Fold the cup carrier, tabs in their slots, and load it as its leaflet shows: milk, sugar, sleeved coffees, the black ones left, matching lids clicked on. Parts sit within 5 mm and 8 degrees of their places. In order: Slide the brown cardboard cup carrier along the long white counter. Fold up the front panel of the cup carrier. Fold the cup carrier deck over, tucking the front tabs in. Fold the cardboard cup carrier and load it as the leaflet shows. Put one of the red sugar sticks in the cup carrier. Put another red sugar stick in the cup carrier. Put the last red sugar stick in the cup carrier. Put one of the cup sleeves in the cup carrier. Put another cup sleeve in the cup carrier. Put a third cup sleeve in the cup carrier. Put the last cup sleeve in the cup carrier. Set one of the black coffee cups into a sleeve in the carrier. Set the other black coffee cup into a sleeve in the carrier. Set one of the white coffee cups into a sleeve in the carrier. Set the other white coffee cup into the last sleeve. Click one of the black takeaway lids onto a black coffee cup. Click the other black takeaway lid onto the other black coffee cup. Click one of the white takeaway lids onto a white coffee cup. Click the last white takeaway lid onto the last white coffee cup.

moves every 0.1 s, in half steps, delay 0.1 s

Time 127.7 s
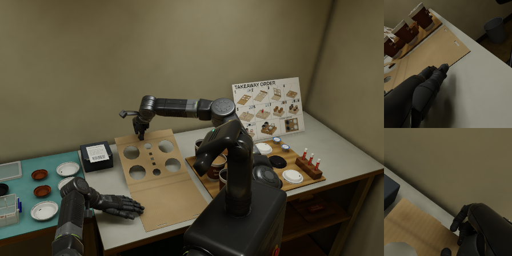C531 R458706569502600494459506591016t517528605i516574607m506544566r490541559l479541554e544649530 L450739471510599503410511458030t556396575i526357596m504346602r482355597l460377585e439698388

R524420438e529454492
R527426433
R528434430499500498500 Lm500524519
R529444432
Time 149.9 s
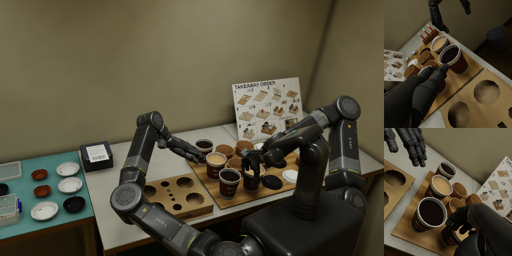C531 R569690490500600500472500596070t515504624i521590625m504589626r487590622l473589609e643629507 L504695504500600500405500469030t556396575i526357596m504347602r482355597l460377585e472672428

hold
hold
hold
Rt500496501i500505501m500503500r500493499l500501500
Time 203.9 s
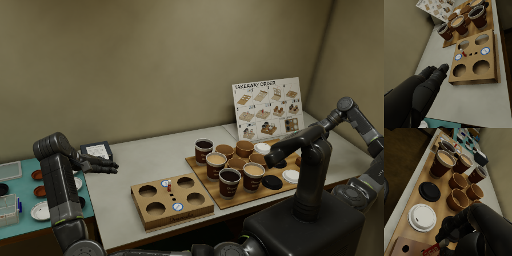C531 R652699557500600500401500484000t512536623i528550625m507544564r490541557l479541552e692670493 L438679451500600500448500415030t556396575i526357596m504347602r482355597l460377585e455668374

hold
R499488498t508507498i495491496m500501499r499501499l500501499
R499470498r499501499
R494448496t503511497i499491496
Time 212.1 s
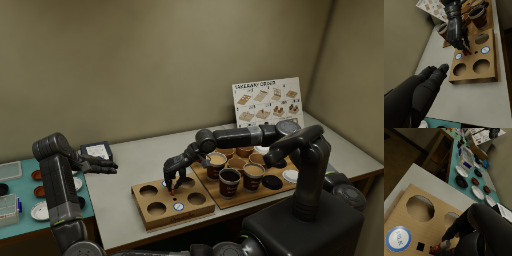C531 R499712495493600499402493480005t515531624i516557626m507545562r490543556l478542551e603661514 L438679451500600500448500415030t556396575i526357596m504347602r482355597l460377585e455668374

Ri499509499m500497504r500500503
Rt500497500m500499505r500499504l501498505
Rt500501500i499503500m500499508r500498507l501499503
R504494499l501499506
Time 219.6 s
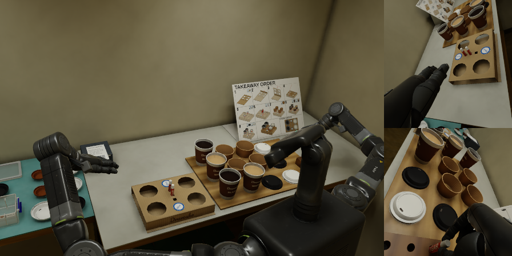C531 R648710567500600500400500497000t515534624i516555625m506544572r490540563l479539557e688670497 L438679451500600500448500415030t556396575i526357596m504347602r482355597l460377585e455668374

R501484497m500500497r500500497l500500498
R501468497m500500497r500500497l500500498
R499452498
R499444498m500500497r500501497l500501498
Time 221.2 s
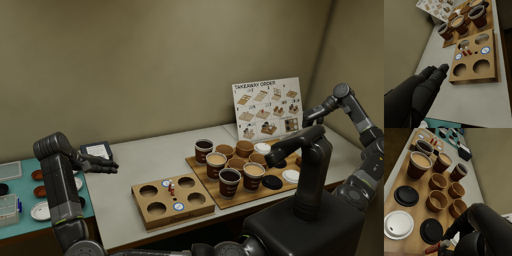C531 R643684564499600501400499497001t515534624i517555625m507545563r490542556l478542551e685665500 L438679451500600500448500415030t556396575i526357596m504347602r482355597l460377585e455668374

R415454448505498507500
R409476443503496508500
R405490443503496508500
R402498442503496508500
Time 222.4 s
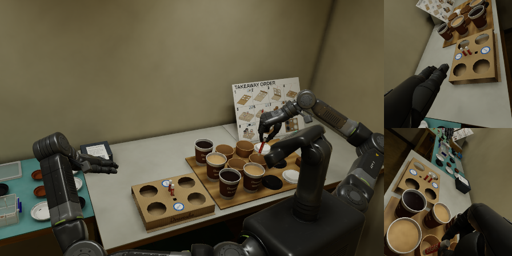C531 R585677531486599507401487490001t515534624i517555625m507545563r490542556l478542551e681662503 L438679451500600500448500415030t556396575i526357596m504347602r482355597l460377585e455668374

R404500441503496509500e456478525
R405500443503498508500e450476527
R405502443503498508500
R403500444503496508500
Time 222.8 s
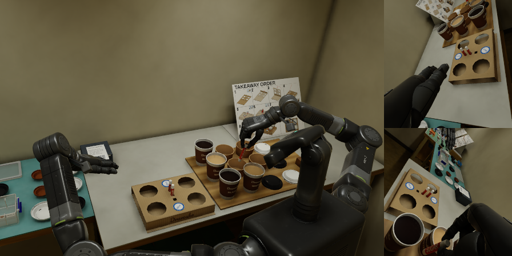C531 R565678520481598508402483487001t516534624i517555625m507545563r490543556l478542551e671658508 L438679451500600500447500415030t556396575i526357596m504347602r482355597l460377585e455669374

R405500443503496508500
R404500441505496509500e423474523
R405502443505498509500e419470518
R405502443503498508500e416472515
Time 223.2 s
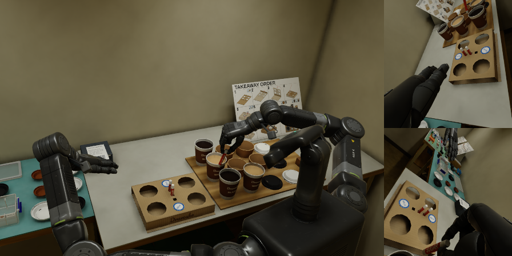C531 R544678508476597510404478484001t516534624i517555625m507545563r490543556l478542551e657654514 L438679451500600500447500415030t556396575i526357596m504347602r482355597l460377585e455669374

R405502443503498508500e410476511 Le501496497
R406506445503496508500e409478507
R407512444503496509500e405484502
R415534448503498508500
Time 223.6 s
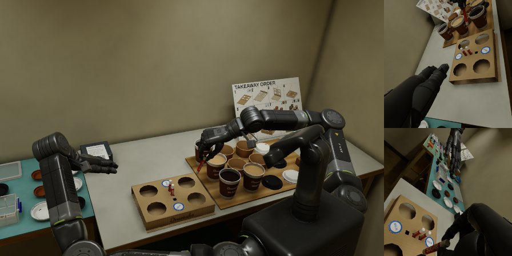C531 R524679497472595511405474481001t516534624i517555625m507545563r490543556l478542551e638648516 L438679451500600500448500415030t556396575i526357596m504347602r482355597l460377585e455668374

R424552455505498509500
R441570466505498507500
R464578477503498508500
R483572489502498506500
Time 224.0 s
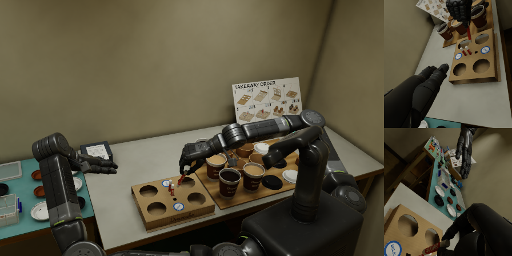C531 R509691488468594513407471479001t516534624i517555625m507545563r490543556l478542551e621650517 L438679451500600500447500415030t556396575i526357596m504347602r482355597l460377585e455668374

R496558495
R499536498
R501516497501500502500
R502502499
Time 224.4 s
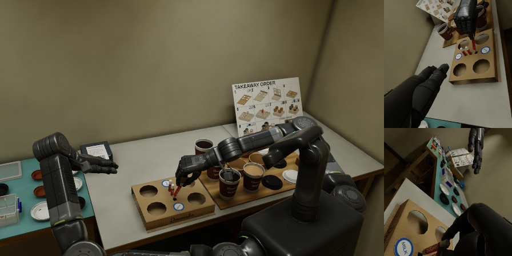C531 R507702487466593514407469478001t516534624i517555625m507545563r490543556l478542551e618658518 L438679451500600500447500415030t556396575i526357596m504347602r482355597l460377585e455668374

hold
hold
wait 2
R504498501
R505498502
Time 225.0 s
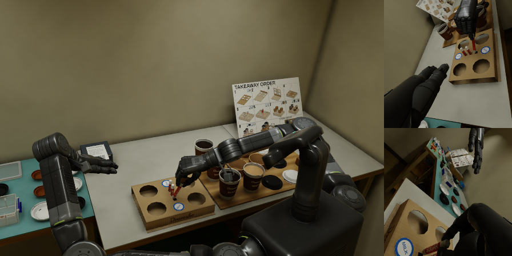C531 R507702487465593514408469478001t516534624i517555625m507545563r490543556l478542551e618659518 L438679451500600500448500415030t556396575i526357596m504347602r482355597l460377585e455668374

hold
hold
hold
R506502500501500504500i502484494
R510506498502500506500
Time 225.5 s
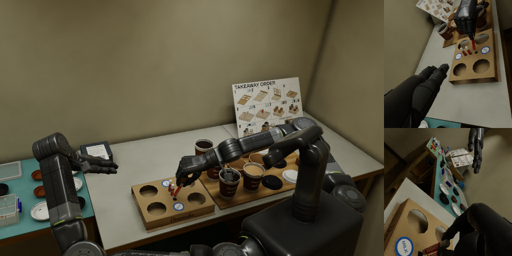C531 R507702487465593514408469478001t516534624i517555625m507545563r490543556l478542551e619659518 L438679451500600500448500415030t556396575i526357596m504347602r482355597l460377585e455668374

R510508498
R506506500e502500499
R506502498
R508500497
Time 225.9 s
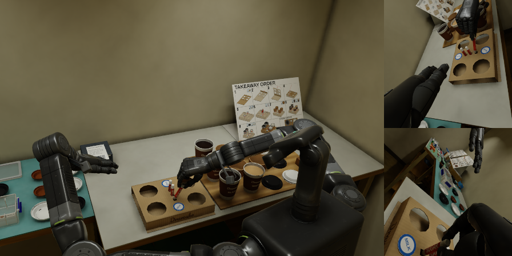C531 R508704488463592515408467478001t516534624i516556626m507545563r490543556l478542551e620661519 L438679451500600500447500415030t556396575i526357596m504347602r482355597l460377585e455668374

R509502497
R508500497
R509500497
R508500497499500498500
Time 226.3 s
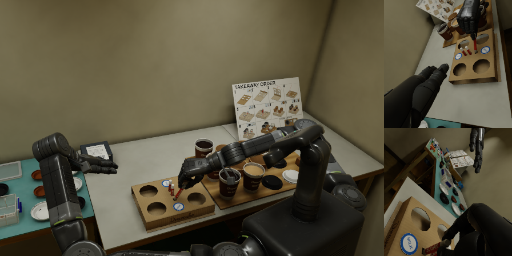C531 R509704487463592515408467478001t516534624i516556626m507545563r490543556l478542551e621661519 L438679451500600500448500415030t556396575i526357596m504347602r482355597l460377585e455668374

R496498501495500487500
R482496509490500474500
R472496512488500468500
R472498510488500466500
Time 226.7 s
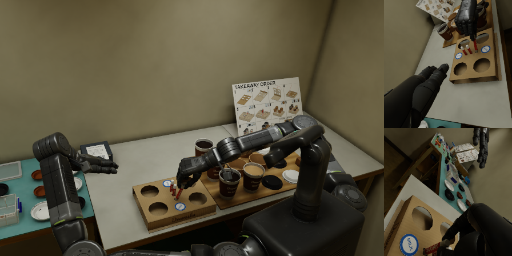C531 R508704488474596511405477479001t516534624i516556626m507545563r490543556l478542551e617656518 L438679451500600500447500415030t556396575i526357596m504347602r482355597l460377585e455668374

R474504510488500466500
R476510509487500469500
R485520505491500482500
R496528501e482510496
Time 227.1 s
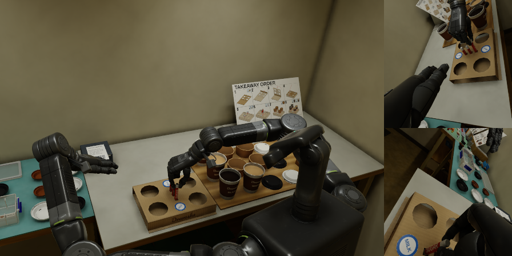C531 R503706490497600502402497480001t516534624i516556626m507545563r490543556l478542551e605654514 L438679451500600500447500415030t556396575i526357596m504347602r482355597l460377585e455668374

R503530501500500500500t500516494i503483493
R504524499
R502514499
hold
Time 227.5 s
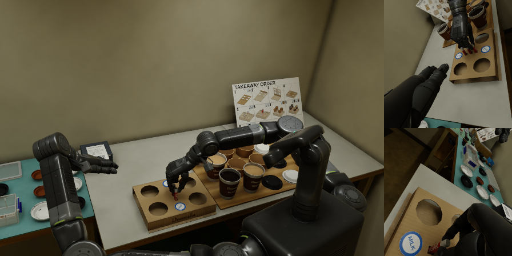C531 R503712490498600501402498480001t516535624i516556626m507545563r490543556l478542551e603656514 L438679451500600500447500415030t556396575i526357596m504347602r482355597l460377585e455668374

R502498499
hold
hold
Rt501508498i502491497
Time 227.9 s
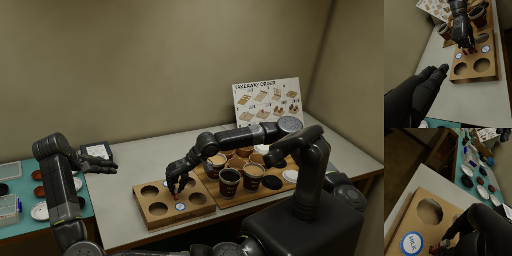C531 R502713490497600501402498480001t516535624i516556626m507545563r490543556l478542551e603656514 L438679451500600500448500415030t556396575i526357596m504347602r482355597l460377585e455668374

Rt501500500i500499500
Rt500499500i500501500
Rt500499500i500501500
Rt500498500i500502500
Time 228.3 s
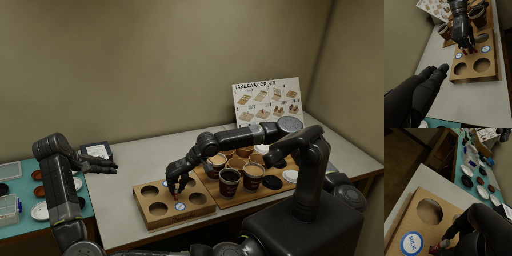C531 R502713490497600501402498480003t516533624i516557626m507545563r490543556l478542551e603656514 L438679451500600500448500415030t556396575i526357596m504347602r482355597l460377585e455668374

Rt500498500i500503500
Rt500493500i499509499m500498503r500498504l501498502
Rt500495500i499507499m500498505r500499503l500499502
Rt499498500m500499508r500498507l500499504
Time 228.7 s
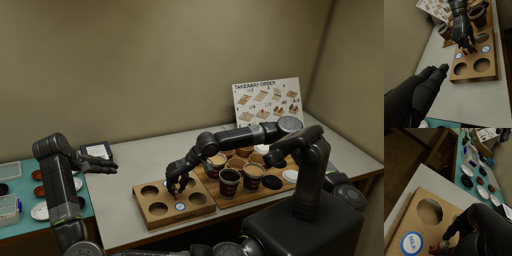C531 R502712490497600501402498480010t516528624i516563626m507544564r490542558l478541552e603656514 L438679451500600500448500415030t556396575i526357596m504347602r482355597l460377585e455668374

Rl500499503
R502488499m500500504r500500504l501498505
R502468499m500500502r500500502l501499504
R504452499m500500502r500500502l501499503
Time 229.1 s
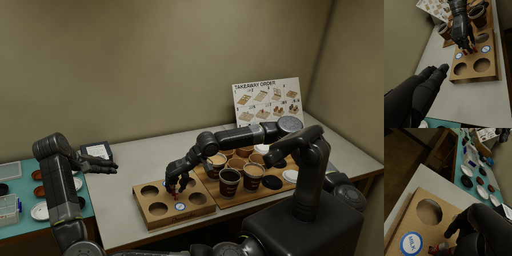C531 R502711490497600501402498480012t515528624i515566625m507543571r490541564l478539557e603656514 L438679451500600500448500415030t556396575i526357596m504347602r482355597l460377585e455668374

R504448499m500500502
R504458499r500500502l500500501
Rm499501502l500500501
hold
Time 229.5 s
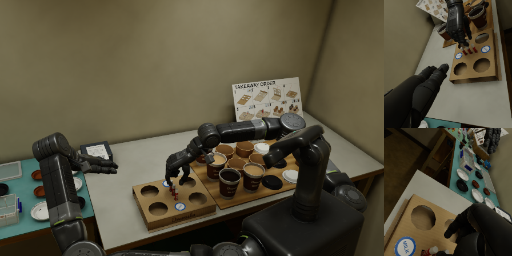C531 R503703490497600502402498480012t515528624i515566625m507543573r490541566l479539559e604653513 L438679451500600500447500415030t556396575i526357596m504347602r482355597l460377585e455668374

R503498501
hold
hold
Rt500496501i500506502m500500504
Rt500484503i501517503m499502520
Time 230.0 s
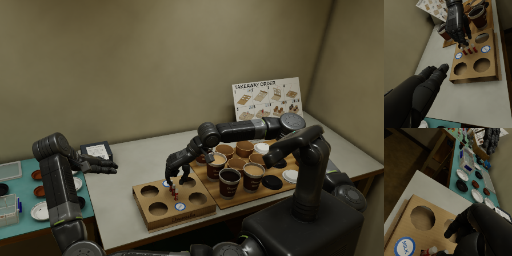C531 R503703490497600501402498480012t515528624i515566625m506544574r490541566l478539560e604652513 L438679451500600500448500415030t556396575i526357596m504347602r482355597l460377585e455668374

Rt500470501i504529501m499523542
Rt500466498i507531498m499555545
Rt500475496i506522496m501553528
Ri505511497m501539508
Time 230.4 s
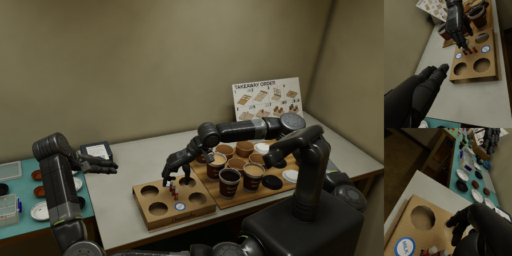C531 R503703490497600501402498480064t515501626i519594627m505565617r490541566l478539560e604652513 L438679451500600500447500415030t556396575i526357596m504347602r482355597l460377585e455668374

Rm501517500
hold
hold
hold
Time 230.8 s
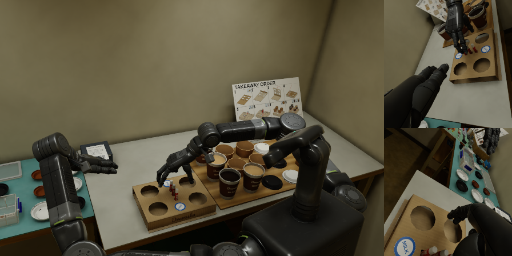C531 R503703490497600501402498480096t515488623i524605624m506605626r490541566l478539560e604652513 L438679451500600500448500415030t556396575i526357596m504347602r482355597l460377585e455668374

hold
R504496501t500503501i500498501m500497500
R511484507500502500500t500501500i500500501m500500499
R523470515500504500500e518484502
R542466534500508500500m500501500e539480507
R561472550500512500500e560484512
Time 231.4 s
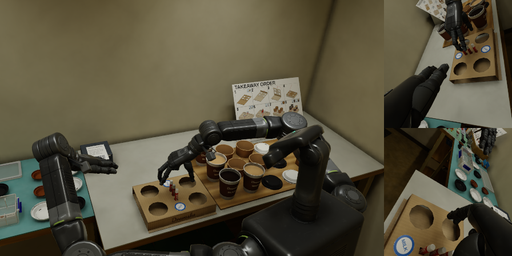C531 R504700491497600502402498481096t515490623i524605625m506605625r490541566l478539560e606651513 L438679451500600500448500415030t556396575i526357596m504347602r482355597l460377585e455668374

R579478565500518500500e578490516
R585482571499520498500e586498514
R590488574497520499500e589502510
R590490574497520499500e589504506
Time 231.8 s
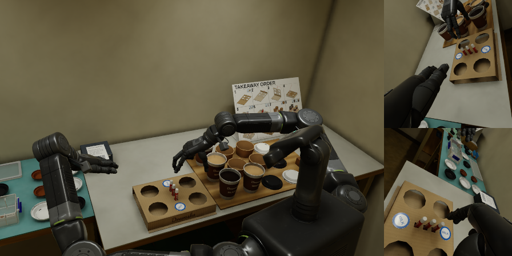C531 R518695503498600502400498493096t515489623i524604625m506605625r490541566l478539560e621649516 L438679451500600500447500415030t556396575i526357596m504347602r482355597l460377585e455668374

R589490574499520498500e584506502
R589492574499520498500e580506497
R589490576499520498500
R591490576499520498500
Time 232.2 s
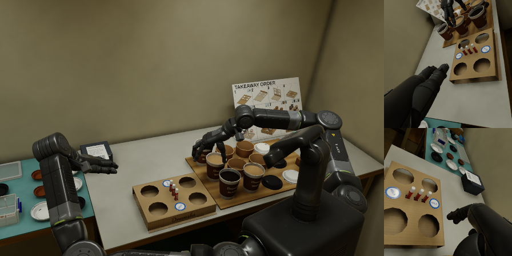C531 R536694519498600501400498507096t515489623i524604625m506605625r490541566l478539560e639650517 L438679451500600500448500415030t556396575i526357596m504347602r482355597l460377585e455668374

R591494576499520498500
R590500574500520500500e565518487
R586516573500520500500e560516485
R582532568499520498500
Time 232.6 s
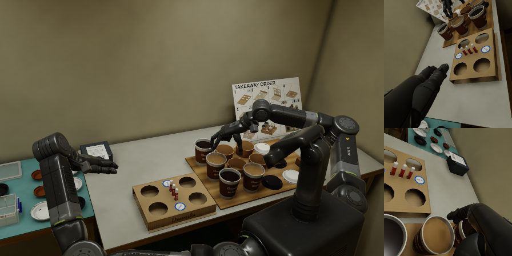C531 R554693534499600500402499521096t515489623i524604625m506605625r490541566l478539560e654653515 L438679451500600500448500415030t556396575i526357596m504347602r482355597l460377585e455668374

R564552553499518498500
R543562536500514500500
R523560517500510500500
R511546507502506499500
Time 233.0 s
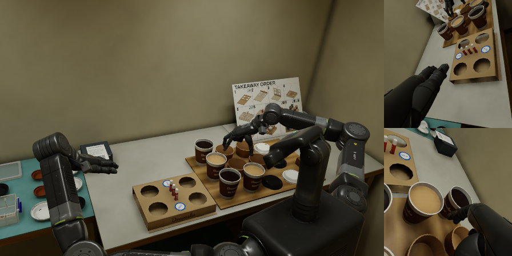C531 R567703546499600500406500533096t515489623i524604625m506605625r490541566l478539560e664658512 L438679451500600500448500415030t556396575i526357596m504347602r482355597l460377585e455668374

R504524499
R501508497
R502498499500500500500
hold
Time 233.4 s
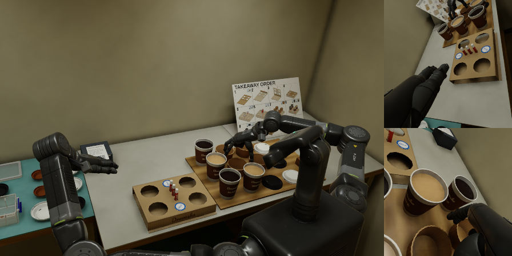C531 R568709547500600500406500535096t515489623i524604625m506605625r490541566l478539560e665661512 L438679451500600500447500415030t556396575i526357596m504347602r482355597l460377585e455668374

hold
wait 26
R501518497
R501538496e500504500
R501548496e497512503
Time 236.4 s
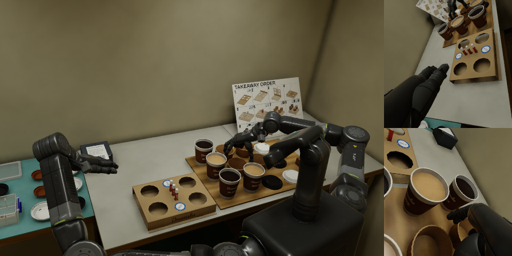C531 R568712547500600500406500535096t515489623i524604625m506605625r490541566l478539560e665661512 L438679451500600500448500415030t556396575i526357596m504347602r482355597l460377585e455668374

R501540497e497512503
R504534499e501516502
R500512500e500504500
R502506499e498500501
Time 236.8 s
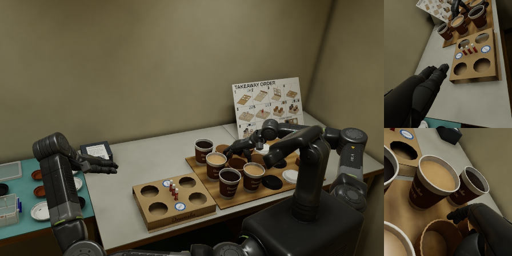C531 R568719547500600500406500535096t515489623i524604625m506605625r490541566l478539560e665664513 L438679451500600500448500415030t556396575i526357596m504347602r482355597l460377585e455668374

hold
R502498499
Rt500508502i500498501m500497500
Rt500513501i500492500m500492500
Rt500515501i500489500m500488500
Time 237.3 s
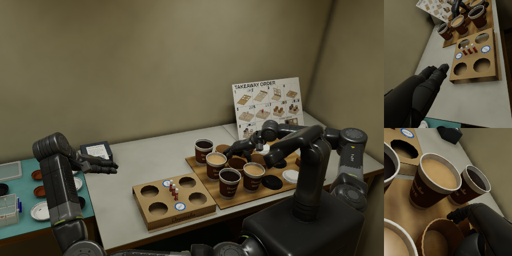C531 R568720546500600500406500535096t515490623i524603625m506604625r490541566l478539560e664664513 L438679451500600500448500415030t556396575i526357596m504347602r482355597l460377585e455668374

Ri500490500m500488500
Rt500501500i500501500m500501500
Rt501506501i500500501m500502500r500500498l501500499
Rt501510501i499497501m500499500r500500497l501500497
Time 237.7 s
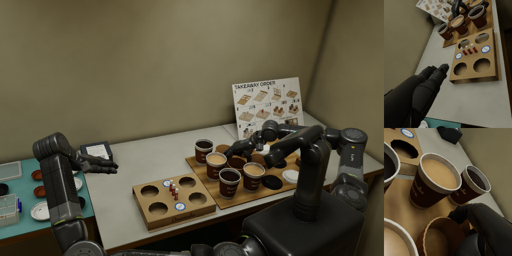C531 R568720546500600500406500535081t515500624i524596625m506595625r490541566l478539560e665664513 L438679451500600500447500415030t556396575i526357596m504347602r482355597l460377585e455668374

Rt501510501i499494501m500496500
Rt500511501i499491501m500493500r500500497l501500497
Ri500491501r500500497l501500497
Rt500511500
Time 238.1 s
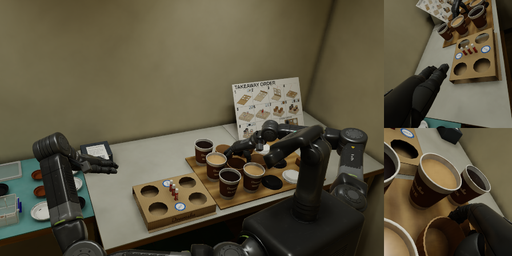C531 R568720546500600500406500535079t515502625i524596625m506595625r490541563l479539556e665664513 L438679451500600500448500415030t556396575i526357596m504347602r482355597l460377585e455668374

Rt500512500r500500497l500500498
R502496499l500500498
R502486499
R502474499r500501497l500501498
R501458497
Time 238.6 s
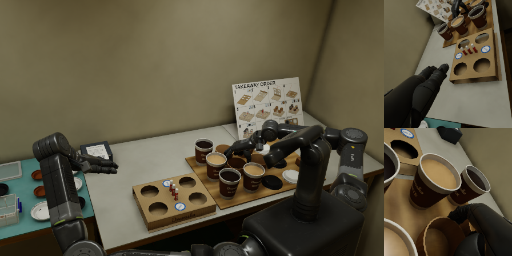C531 R568720546500600500406500535077t515503624i524596625m506595625r490540559l479539553e665663513 L438679451500600500448500415030t556396575i526357596m504347602r482355597l460377585e455668374

R501452497
R501466497
Ri499493501r500501499l500501499
hold
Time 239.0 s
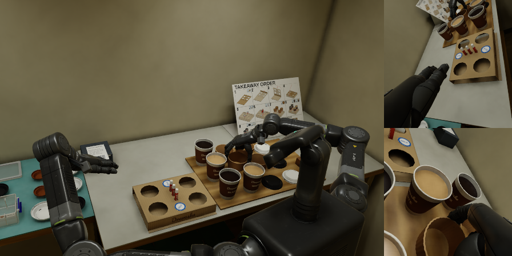C531 R568712546500600500406500535077t515503624i524596625m506595625r490541557l479540552e665661512 L438679451500600500448500415030t556396575i526357596m504347602r482355597l460377585e455668374

R502498499
hold
R502486499
R502470499
R499444498
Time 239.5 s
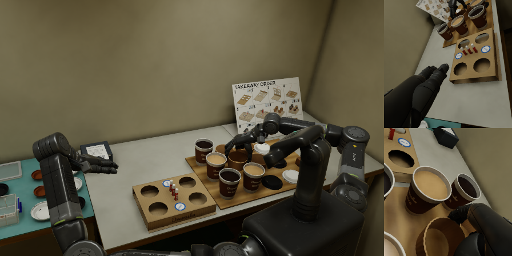C531 R568711546500600500406500535077t515503624i524596625m506595625r490542556l478541551e665661512 L438679451500600500448500415030t556396575i526357596m504347602r482355597l460377585e455668374

R499422496e494472500
R489404493e483462500
R473398484e471454502
R450408473500498500500e453452506
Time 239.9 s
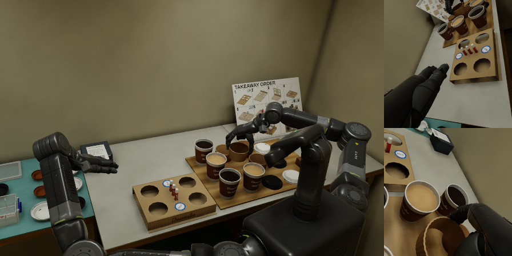C531 R567697546500600500406500535077t515503624i524595625m506595625r490542556l478541551e664656512 L438678451500600500448500415030t556396575i526357596m504347602r482355597l460377585e456668374

R426426461
R408454452500498500500
R402482446500498500500
R399502445500498500500
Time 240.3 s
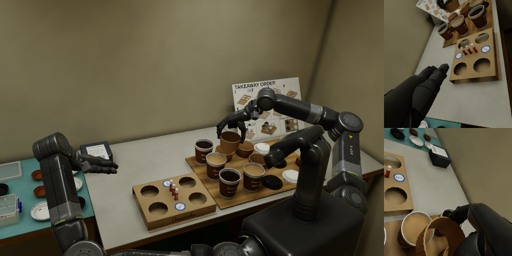C531 R553682539500600500406500534077t515503624i524595625m506595625r490542556l478541551e652647514 L438679451500600500448500415030t556396575i526357596m504347602r482355597l460377585e455668374

R397510446500498500500e410478505
R397512446500498500500e408478499
R397512446501496502500e403486497
R400514447e402494493
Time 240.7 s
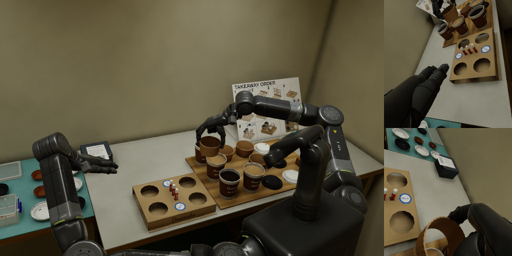C531 R532683528501600500406501533077t515503624i524595625m506595625r490542556l478541551e633643515 L438679451500600500448500415030t556396575i526357596m504347602r482355597l460377585e455668374

R397512446501498502500e399494485
R400512447e399496479
R397512446501498502500e397502474
R399514445e397506467
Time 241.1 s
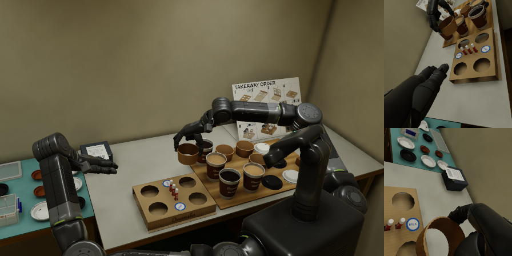C531 R511687517501600500405501531077t515503624i524595625m506595625r490542556l478541551e613641512 L438679451500600500447500415030t556396575i526357596m504347602r482355597l460377585e455668374

R399518445501498502500e398510460
R405528449501498502500
R410542452501496502500
R426558459e418558468
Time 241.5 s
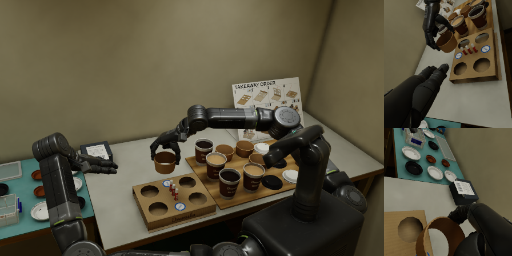C531 R489691506500600500405500530077t515503624i524595625m506595625r490542556l478541551e592643504 L438679451500600500448500415030t556396575i526357596m504347602r482355597l460377585e455668374

R445570471e439570479
R469570486e466572493
R487556494e481562500
R499534496e492544503
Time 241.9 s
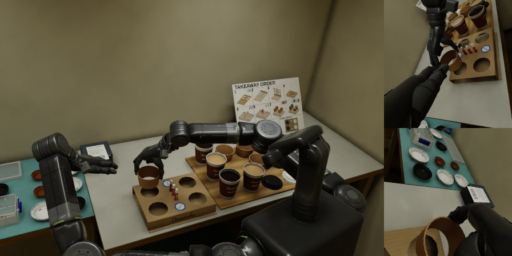C531 R477704500500600500404500528077t515503624i524595625m506595625r490542556l478541551e580656500 L438679451500600500448500415030t556396575i526357596m504347602r482355597l460377585e455668374

R503514497
R504500499
hold
hold
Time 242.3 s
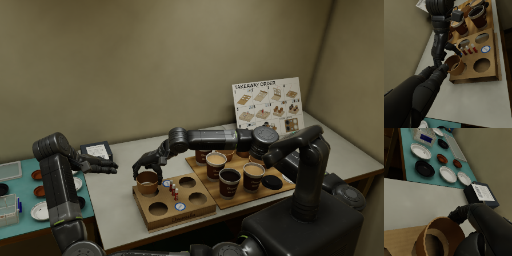C531 R476709499500600500404500529077t515503624i524595625m506595625r490542556l478541551e579661501 L438679451500600500447500415030t556396575i526357596m504347602r482355597l460377585e455668374

R512498498
R519498495
R518498496
hold
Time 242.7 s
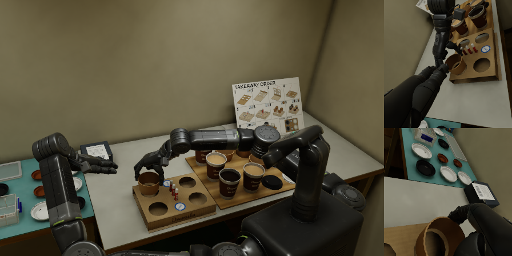C531 R478709499500600500404500529077t515503624i524595625m506595625r490542556l478541551e580661502 L438679451500600500448500415030t556396575i526357596m504347602r482355597l460377585e455668374

hold
hold
hold
R502502499
